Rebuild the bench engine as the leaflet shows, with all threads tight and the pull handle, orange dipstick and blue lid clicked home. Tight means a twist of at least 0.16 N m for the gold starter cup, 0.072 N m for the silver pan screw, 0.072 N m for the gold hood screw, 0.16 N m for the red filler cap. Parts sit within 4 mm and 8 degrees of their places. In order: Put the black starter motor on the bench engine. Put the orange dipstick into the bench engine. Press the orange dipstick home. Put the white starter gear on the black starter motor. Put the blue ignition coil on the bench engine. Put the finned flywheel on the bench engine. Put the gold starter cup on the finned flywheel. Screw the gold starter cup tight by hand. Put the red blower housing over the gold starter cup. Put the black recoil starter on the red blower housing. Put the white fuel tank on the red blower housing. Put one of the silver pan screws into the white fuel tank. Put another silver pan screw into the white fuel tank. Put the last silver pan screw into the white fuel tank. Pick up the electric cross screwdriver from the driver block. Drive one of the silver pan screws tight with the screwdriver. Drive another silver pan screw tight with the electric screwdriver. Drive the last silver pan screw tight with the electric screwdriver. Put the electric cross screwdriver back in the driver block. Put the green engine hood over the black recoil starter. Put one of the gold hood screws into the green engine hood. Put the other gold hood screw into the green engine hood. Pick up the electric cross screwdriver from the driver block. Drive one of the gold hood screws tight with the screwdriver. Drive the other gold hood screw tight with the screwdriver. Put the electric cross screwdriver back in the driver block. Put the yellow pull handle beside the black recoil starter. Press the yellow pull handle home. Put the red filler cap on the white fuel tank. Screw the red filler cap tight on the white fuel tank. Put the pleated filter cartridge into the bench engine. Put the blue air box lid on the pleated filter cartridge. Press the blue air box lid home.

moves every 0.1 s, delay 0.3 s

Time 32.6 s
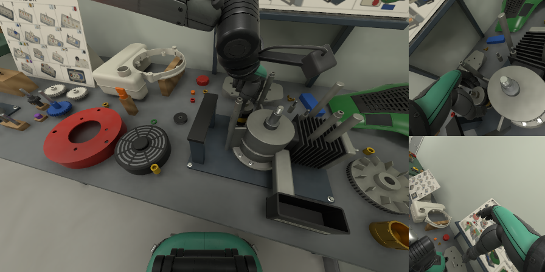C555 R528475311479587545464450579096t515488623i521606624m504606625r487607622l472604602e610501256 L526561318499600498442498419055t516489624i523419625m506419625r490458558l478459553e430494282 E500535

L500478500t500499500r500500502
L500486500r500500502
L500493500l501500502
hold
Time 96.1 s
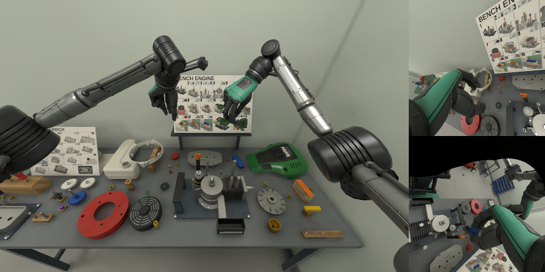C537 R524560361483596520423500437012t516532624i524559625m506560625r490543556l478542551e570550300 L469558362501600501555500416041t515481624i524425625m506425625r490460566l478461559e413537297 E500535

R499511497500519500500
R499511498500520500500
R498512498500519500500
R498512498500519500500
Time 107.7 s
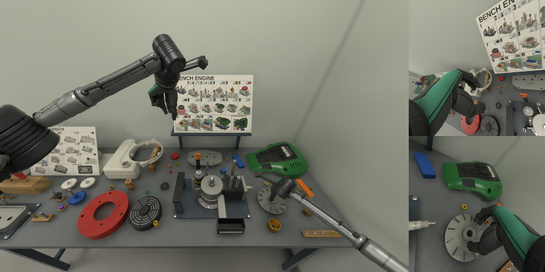C537 R584658342500600500565500576050t515514624i524579625m506580625r490541565l478539560e603589246 L469557362501600501555500416041t515481624i524425625m506425625r490460566l478461559e413537297 E500535

hold
R500500500
hold
hold
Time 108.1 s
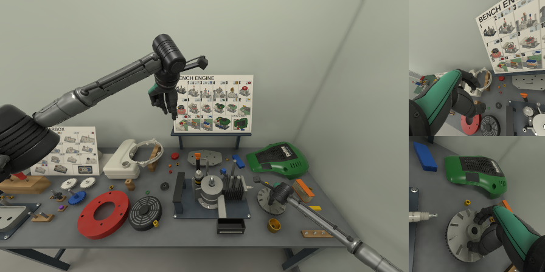C537 R585666341500600500564500576050t515514624i524579625m506580625r490541565l478539560e601591246 L469557362501600501555500416041t515481624i524425625m506425625r490460566l478461559e413537297 E500535

R500501500
R500503500
R500504500
R500504500
R500504500
R500504500
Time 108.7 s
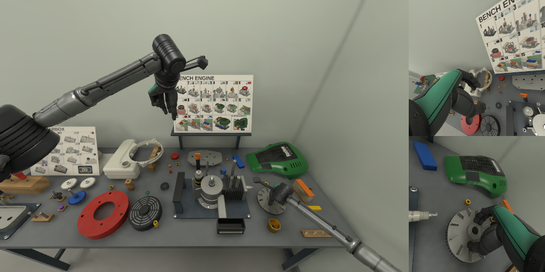C537 R585667341500600500565500576050t515514624i524579625m506580625r490541565l478539560e600592246 L469557362501600501555500416041t515481624i524425625m506425625r490460566l478461559e413537297 E500535

R500504500
R500500500
hold
Rm500501500
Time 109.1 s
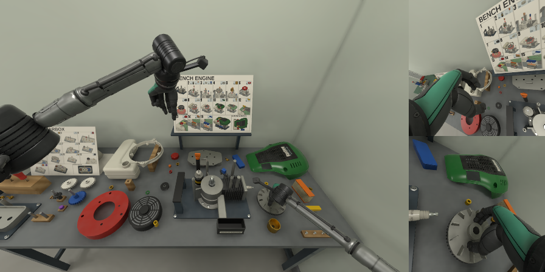C537 R585668342500600500565500576050t515514624i524579625m506579625r490541565l478539560e600592247 L469557362501600501555500416041t515481624i524425625m506425625r490460566l478461559e413537297 E500535

hold
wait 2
R500499499t500502500i500499500m500499500
Rt500505500i500495500m500496500
Rm500495500
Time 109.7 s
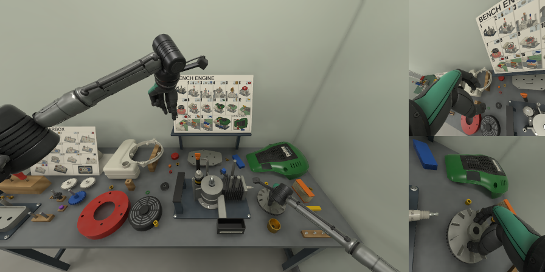C537 R585668341500600500565500576050t515514624i524579625m506580625r490541565l478539560e600592246 L469557362501600501555500416041t515481624i524425625m506425625r490460566l478461559e413537297 E500535

Rt500505500i500496500m500495500
Rt500504500i500496500m500495500
Rt500504500i500501500m500501500
Rt500504500m500501500
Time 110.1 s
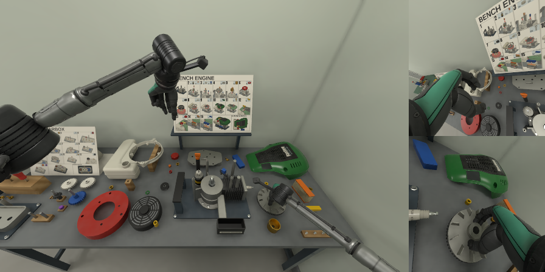C537 R585668341500600500565500576042t515518624i524575625m506576625r490541565l478539560e600592246 L469557362501600501555500416041t515481624i524425625m506425625r490460566l478461559e413537297 E500535

Rt500504500
Rt500505500
Rt501509498i499496500m500495499l501500499
Rt502526492i498486498m500486496r500500498l501500497
Rt505541481i498478494m499478492r500500497
Rt505544478i498477493m499476491
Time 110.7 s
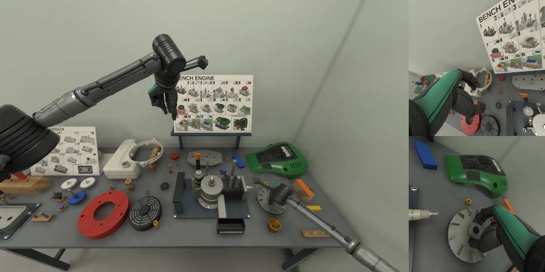C537 R585667341500600500564500576038t515524625i524576625m506577625r490541565l478539560e600592246 L469557362501600501555500416041t515481624i524425625m506425625r490460566l478461559e413537297 E500535

Rt505543479i497477493r500500497l501500497
Rt504536485i497482495m500480493r500500497
R501494501t503534486m500481494
R501484500t504537484i498481495m500480493r500501497l500500498
R499470500500499500500t504541481i498478494m499478492l500500498
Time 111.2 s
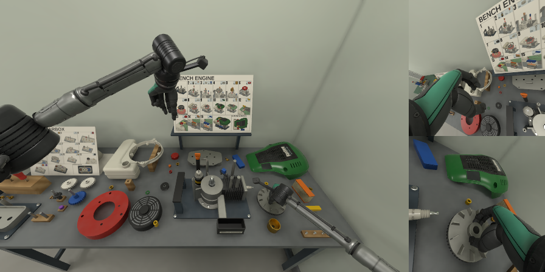C537 R585668341500600500564500576033t515526624i524573625m506574625r490541562l479539557e600592246 L469557362501600501555500416041t515481624i524425625m506425625r490460566l478461559e413537297 E500535

R496455499500497500500t505545477i498476493m499475490r500501497l500501498
R493447498500493500500i497476493l500501498
R488444498500488500500r500501498
R482446498500485500500l500501499e519478500
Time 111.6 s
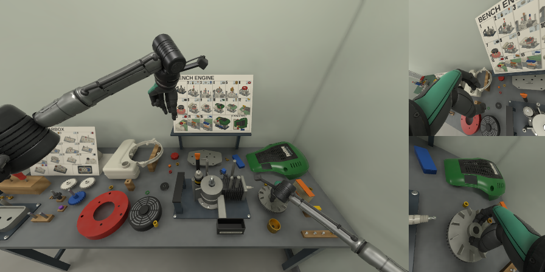C537 R584660341500600500564501577033t515526624i524573625m506575625r490541559l479539553e602590245 L469557362501600501555500416041t515481624i524425625m506425625r490460566l478461559e413537296 E500535

R476448499500484500500e515480504
R471451500500484500500e508486507
R466454502500484500500e502492511
R462458504500484500500e497498516
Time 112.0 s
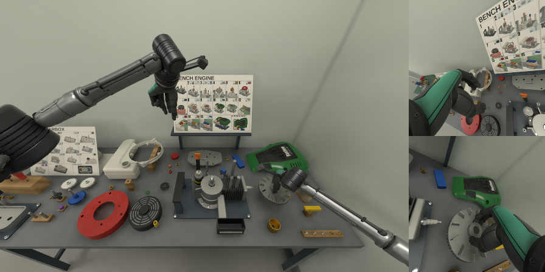C537 R579638340500600500549500587032t515526624i524573625m506575625r490542557l478541551e609583244 L469557362501600501555500416041t515481624i524425625m506425625r490460566l478461559e413537297 E500535

R458463505500484501500e492502520
R455469505500484501500e487505523
R452472507500484500500e482507526
R450477508500485500500e478508528
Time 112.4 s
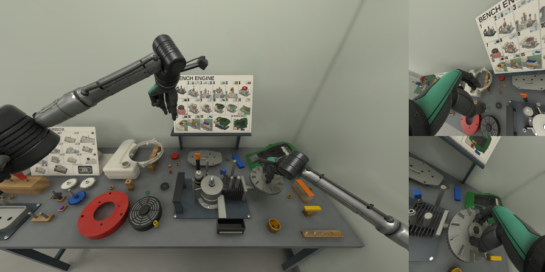C537 R566622341500600500530500595032t515526624i524573625m506575625r490542556l478541551e611579249 L469557362501600501555500416041t515481624i524425625m506425625r490460566l478461559e413537297 E500535

R448481508500485500500e475507529
R447487508500484501500e473507528
R447491508501484501500e472506526
R447496508501484500500e471505524
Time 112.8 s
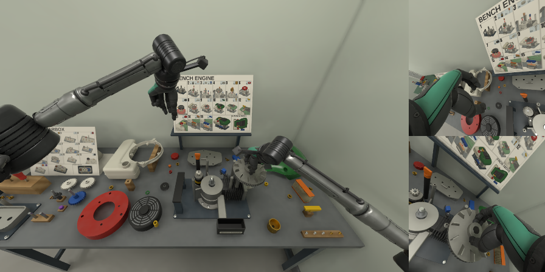C537 R546611344500600500508500600032t515526624i524573625m506575625r490542556l478541551e603582259 L469557362501600501555500416041t515481624i524425625m506425625r490460566l478461559e413537297 E500535

R447501506500485500500e470504521
R452511503500486501500e474505514
R464522500501488501500
R478526498501491501500
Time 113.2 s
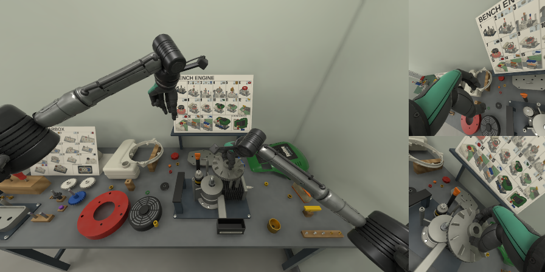C537 R521609348501600500481501598032t515526624i524573625m506575625r490542556l478541551e591584271 L469557362501600501555500416041t515481624i524425625m506425625r490460566l478461559e413537297 E500535

R491521497
R499513498
hold
hold
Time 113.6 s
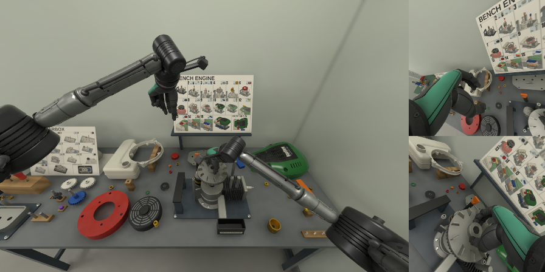C537 R508618348500600500466500594032t515526624i524573625m506575625r490542556l478541551e583587274 L469557362501600501555500416041t515481624i524425625m506425625r490460566l478461559e414537297 E500535

hold
hold
hold
hold
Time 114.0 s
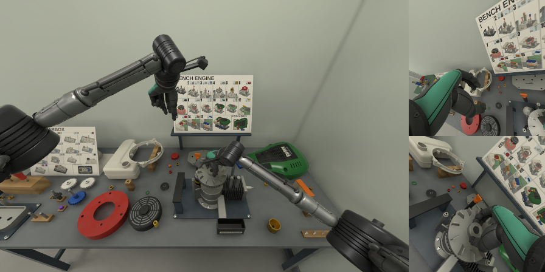C537 R508621348500600500466500594032t515526624i524573625m506575625r490542556l478541551e582588273 L469557362501600501555500416041t515481624i524425625m506425625r490460566l478461559e413537297 E500535

hold
R500498499
R501501499500500499500
R501503499
R501503498
R500503498
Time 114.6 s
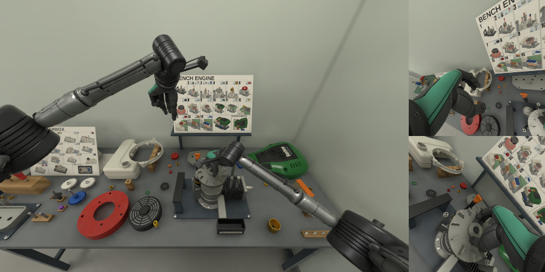C537 R508621348500600500466500594032t515526624i524573625m506575625r490542556l478541551e582589273 L469557362501600501555500416041t515481624i524425625m506425625r490460566l478461559e413537297 E500535

R500503499
R500503499
R500503499
R500503499
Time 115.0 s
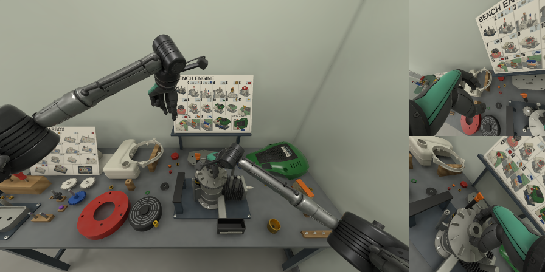C537 R508624348500600500466500594032t515526624i524573625m506575625r490542556l478541551e583589272 L469557362501600501555500416041t515481624i524425625m506425625r490460566l478461559e413537297 E500535

R500503499
R500503499
R500503500
R500503500
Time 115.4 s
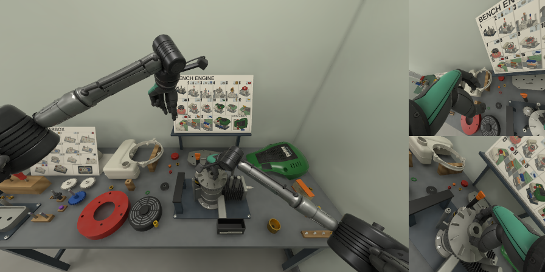C537 R508626348500600500466501594032t515526624i524573625m506575625r490542556l478541551e583590272 L469557362501600501555500416041t515481624i524425625m506425625r490460566l478461559e413537297 E500535

R500503499
R500503499
R500502499
R500502499
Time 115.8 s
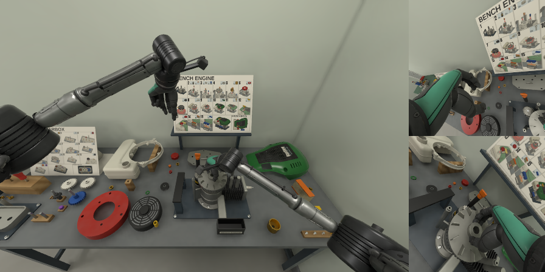C537 R508629348500600500466501594032t515526624i524573625m506575625r490542556l478541551e582590271 L469557362501600501555500416041t515481624i524425625m506425625r490460566l478461559e413537297 E500535

R500503499
R500503500
R500503500
R500503499
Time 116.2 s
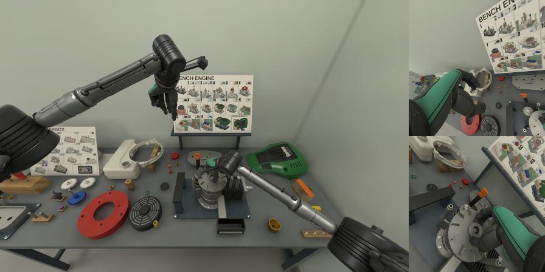C537 R508631348500600500466501594032t515526624i524573625m506575625r490542556l478541551e582591270 L469557362501600501555500416041t515481624i524425625m506425625r490460566l478461559e413537297 E500535

R500503499
R500503499
R500503499
R500502499
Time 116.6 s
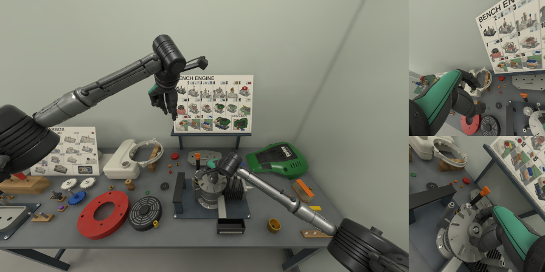C537 R508633348500600500466501594032t515526624i524573625m506575625r490542556l478541551e582591270 L469557362501600501555500416041t515481624i524425625m506425625r490460566l478461559e413537297 E500535

hold
hold
R500501500t503529489i498485496m500485495l500501500
Rt500505499i500497500m500497500l500501500
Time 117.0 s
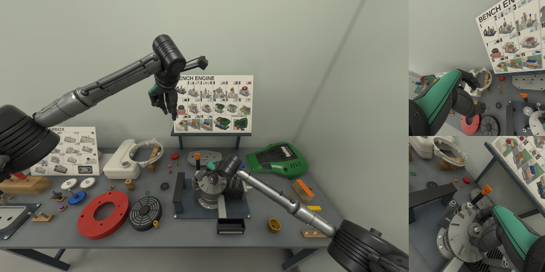C537 R508635348500600500466500594032t515526624i524573625m506575625r490542556l478541551e582592269 L469557362501600501555500416041t515481624i524425625m506425625r490460566l478461559e413537297 E500535

R500501499500500499500t500499500i500501500m500501500l500499500
R500501499t500499500i500502500m500501500l500499500
Rt500499500i500502500m500502500
R500500500t500498500i500502500m500502500
R500494500t501491500i499508500m500507500r500499502l501500502
R500486500t501489500i499510500m500510500r500497503l501499503
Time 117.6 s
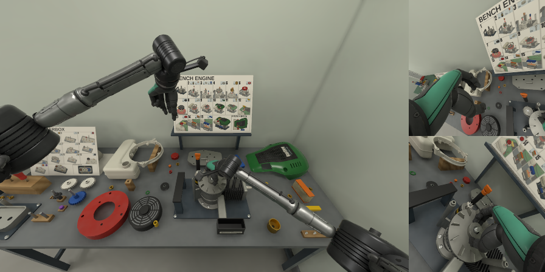C537 R508636348501600500466500594037t514524624i525575625m506576625r490542556l478541551e581592270 L469557362501600501555500416041t515481624i524425625m506425625r490460566l478461559e413537297 E500535

R500477500t500492500i499506500m500506500r500499506
R500472500t500497500i500499500m501500500r500499504l500499505
R500476500i500496500m500496500r500499503
R500485499i500496500m500495500r500500502l500500504
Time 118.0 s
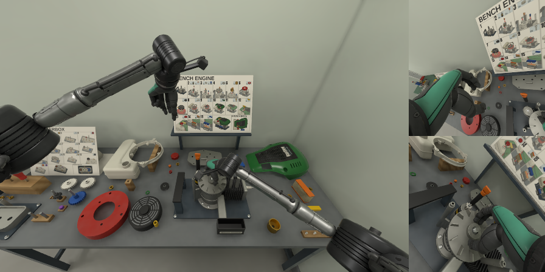C537 R508633348501600500466500594051t515517625i524582625m506583625r490541558l478540553e582592270 L469557362501600501555500416041t515481624i524425625m506425625r490460566l478461559e413537297 E500535

R500493500r500500502
Rr500500502
Rr500500502l501500501
hold
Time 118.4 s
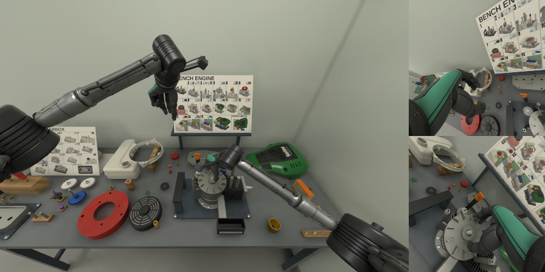C537 R508624348501600500466500594053t515513624i524580625m506582625r490539563l478539558e582590272 L469557362501600501555500416041t515481624i524425625m506425625r490460566l478461559e413537297 E500535

R501499499t500497500i500503500m500503500r500501501
R508496493t500494500i500506500m500506500
R517492487t500495500m500505500
R528488479500502500500
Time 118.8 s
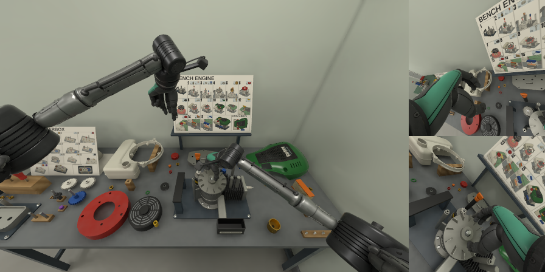C537 R508623348501600500466500594051t515513625i524580625m506580626r490540565l479539559e582589272 L469557362501600501555500416041t515481624i524425625m506425625r490460566l478461559e413537297 E500535

R538488472500503500500
R544492470500508500500
R545499471499512500500
R545506474499515500500e535486467
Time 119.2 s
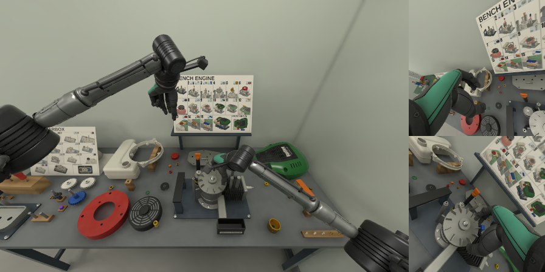C537 R517620341501600500468500595062t515509625i524585625m506585625r490540566l479539559e589589268 L469557362501600501555500416041t515481624i524425625m506425625r490460566l478461559e413537297 E500535

R546513476499516500500
R545520478499516500500
R544524480500516500500
R542528482500516500500
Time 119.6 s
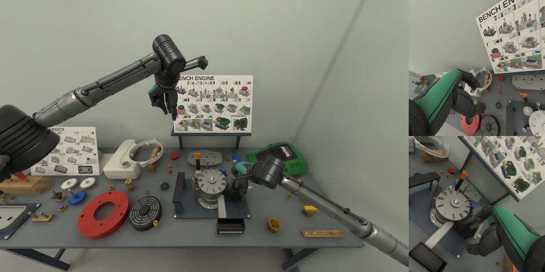C537 R536620330501600500485500599062t515509625i524585625m506585625r490540566l479539559e604584254 L469557362501600501555500416041t515481624i524425625m506425625r490460566l478461559e413537297 E500535

R540531484500516500500
R539533485500516500500
R538534485500515500500
R535532486500514500500
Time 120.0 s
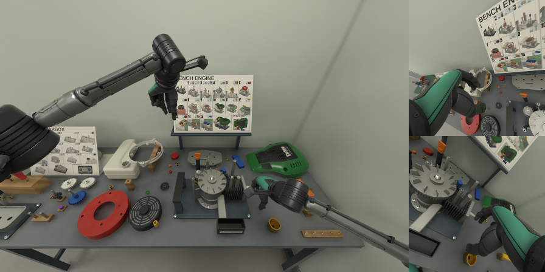C537 R552629322500600500506500600062t515509625i524585625m506585625r490540566l479539559e615576240 L469557362501600501555500416041t515481624i524425625m506425625r490460566l478461559e413537297 E500535

R530528488500512500500
R521520491500508499500
R513512494500504499500
R506505497
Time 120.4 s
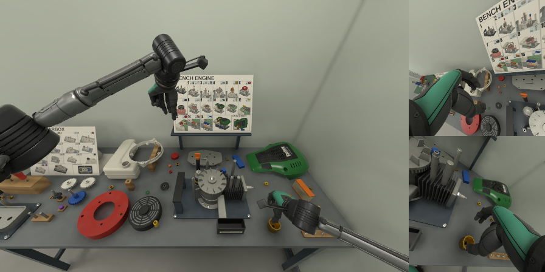C537 R570645315499600500530500595062t515508625i524585625m506585625r490540566l479539559e619571232 L469557362501600501555500416041t515481624i524425625m506425625r490460566l478461559e413537297 E500535

R502502499
hold
hold
hold
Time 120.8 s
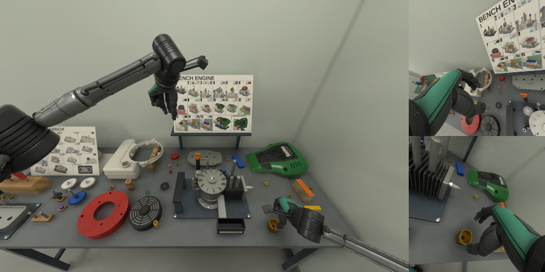C537 R574649313500600500535500594062t515508625i524585625m506585625r490540566l479539559e620570230 L469557362501600501555500416041t515481624i524425625m506425625r490460566l478461559e413537297 E500535

R500506499
R501514498
R501522497499500500500
R501527497e493513499
R501527498
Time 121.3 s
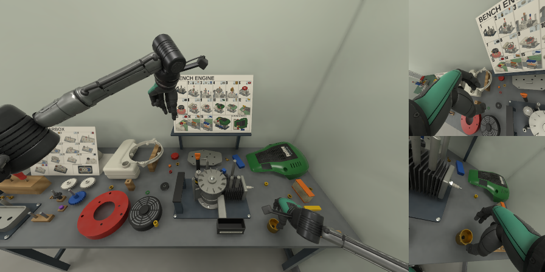C537 R575650313500600500535500594062t515508625i524585625m506585625r490540566l479539559e619570230 L469557362501600501555500416041t515481624i524425625m506425625r490460566l478461559e413537297 E500535

R501523499t500503500i500497500m500497500
R500517499t500505500i500495500m500495500
R500511499t500505500m500495500
R500505500t500505500i500495500m500495500
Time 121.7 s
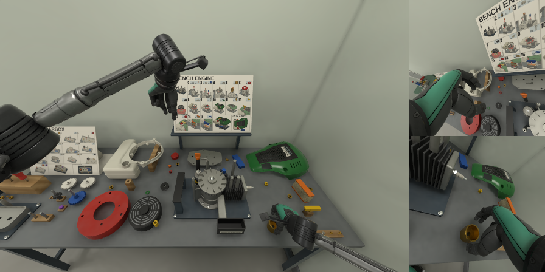C537 R575661312500600499535501594062t515508625i524585625m506585625r490540566l479539559e616576229 L469557362501600501555500416041t515481624i524425625m506425625r490460566l478461559e413537297 E500535

R500501500t500504500i500495500m500495500
Rt500504500i500495500m500495500
Rt500504500i500495500m500495500
Rt500504500i500495500m500495500
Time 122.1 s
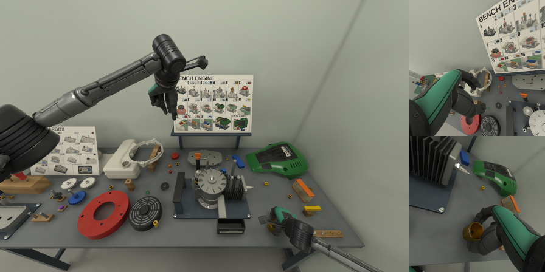C537 R575666312500600499535501594050t515514625i524579625m506579626r490540566l479539559e614579229 L469557362501600501555500416041t515481624i524425625m506425625r490460566l478461559e413537297 E500535

Rt500504500i500495500m500494500
Rt500501500i500499500m500499500
Rt501511498i499496499m500495498r500500499l500500499
Rt502521495i499492498m500491496r500500497l500500497
Rt502527493i499488497m500488496
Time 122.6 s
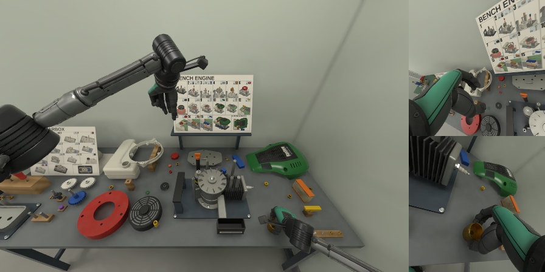C537 R575666312500600499535501594042t515517625i524574626m506574626r490540566l479539559e614579229 L469557362501600501555500416041t515481624i524425625m506425625r490460566l478461559e413537297 E500535

Rr500500497
Rt501526493i498486497m500486496r500500497l501501498e505493509
Rl501501498e508486517
Rr499500497l500501498e508484520
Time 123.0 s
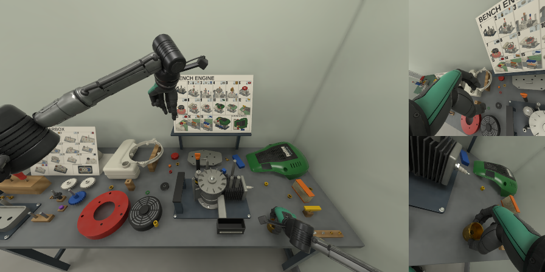C537 R575666312500600499535501594039t516520624i524573625m506573625r491540563l479539557e614579229 L469557362501600501555500416041t515481624i524425625m506425625r490460566l478461559e413537297 E500535

Re507485518
Ri499487497r500501497l500500498e506486517
Re504488516
Rr500501498l500501498e503488515
